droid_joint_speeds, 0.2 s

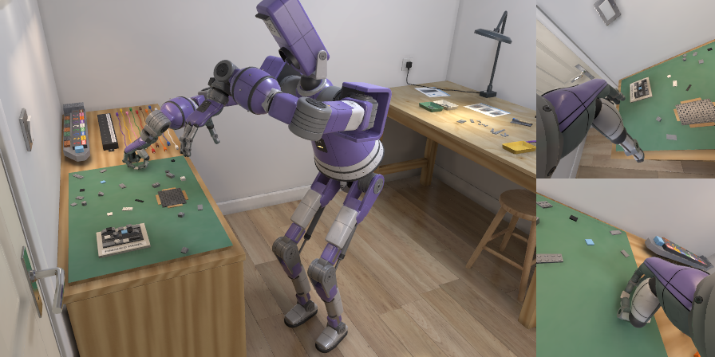R joints 73 69 -46 93 38 -78 75, 538 -489 12, 0 0 -100, 60 -80 0, 4, tips 18 33 106, 18 60 107, 6 44 67, -10 40 59. L joints 132 16 -78 99 66 -98 79, 532 -39 250, 0 0 -100, -100 0 0, 96, tips 15 12 123, 21 -106 124, 4 -106 125, -13 -107 122. Torso joints 364. Base. Camera 1205 1005 766, -60 -66 -46, -74 67 0

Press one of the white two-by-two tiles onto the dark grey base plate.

[0.12, 0.03, 0.07, 0.07, 0.08, -0.17, -0.09, 0.99, 0.000, 0.000, 0.000, 0.000, 0.000, 0.000, 0.000, 0.000, -0.010, 0.000, 0.005, -0.008, 0.00, 0.00, 0.00, 0.00, 0.00, 0.00, 0.00, 0.00, 0.000, 0.000, 0.000, 0.000, 0.000, 0.000, 0.000, 0.000, 0.000, 0.000, 0.000, 0.000, 0.000, 0.000, 0.000, 0.00]
